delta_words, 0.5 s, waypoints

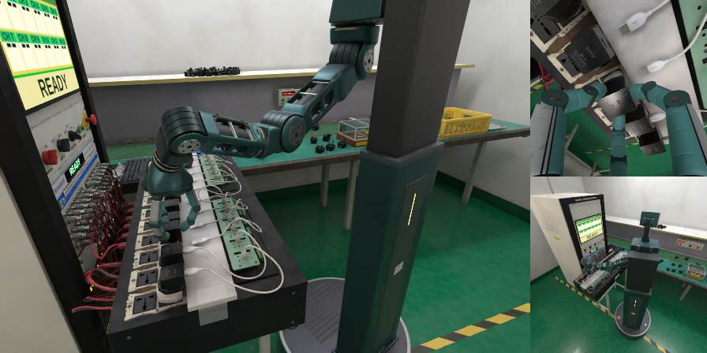R -211 351 518, -8 100 -1, 74 5 -67, 35, tips 0 -26 151, 20 11 151, -24 14 151. Base. Camera 540, -1 41 91, 100 2 0

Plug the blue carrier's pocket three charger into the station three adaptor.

R down 6 tipaway 0 close 15t500530484i472485483m534477476 B500500500
